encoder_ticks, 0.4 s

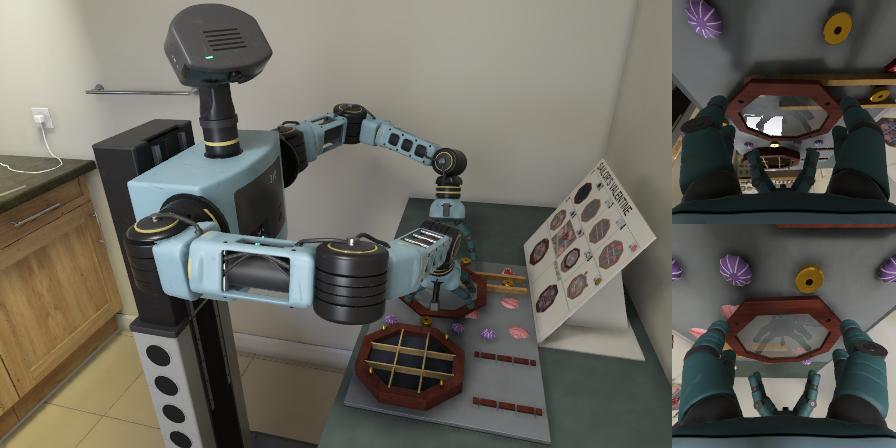R joints 92 8 -106 87 -80 43 74, 440 148 64, 2 52 -85, -100 0 -2, 112, tips 19 -66 131, 19 66 131, -19 66 131, -19 -66 131. L joints 95 79 -106 106 -72 68 21, 441 305 74, 4 -38 -92, 100 0 4, 112, tips 19 66 131, 19 -66 131, -19 -66 131, -19 66 131. Torso joints 689. Base. Camera 479 -728 662, -26 86 -44, 96 27 -4
3090,2140,836,3035,1136,2538,2890,112,19,-66,131,19,66,131,-19,66,131,-19,-66,131,3134,2943,841,3252,1232,2820,2284,112,19,66,131,19,-66,131,-19,-66,131,-19,66,131,689,0,0,2048

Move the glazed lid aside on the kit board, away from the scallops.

3086,2139,830,3035,1126,2529,2891,112,19,-66,131,19,66,131,-19,66,131,-19,-66,131,3124,2942,837,3248,1233,2802,2273,112,19,66,131,19,-66,131,-19,-66,131,-19,66,131,688,0,0,2048
